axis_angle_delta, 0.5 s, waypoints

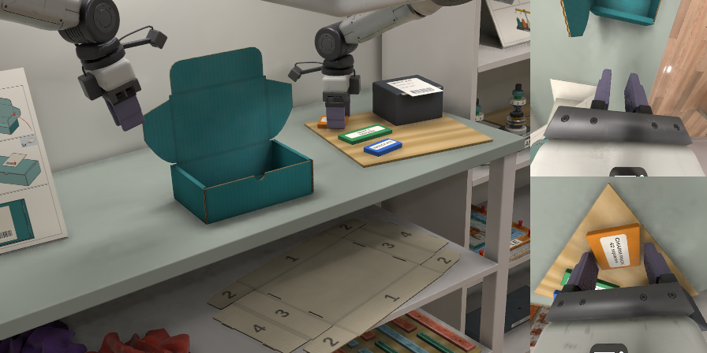R 564 -369 24, 0 0 -100, 67 -74 0, 71. L 403 198 197, -2 -26 -97, -100 9 -1, 24. Base. Camera -766 697 603, 77 -50 -39, -56 -83 -5

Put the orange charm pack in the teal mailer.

right position: 0.0 0.0 -0.3; rotation: -0.88 -0.30 -0.36 0.1; gripper: 6.3
left position: 0.0 0.0 0.0
base: 0.0 0.0 0.0
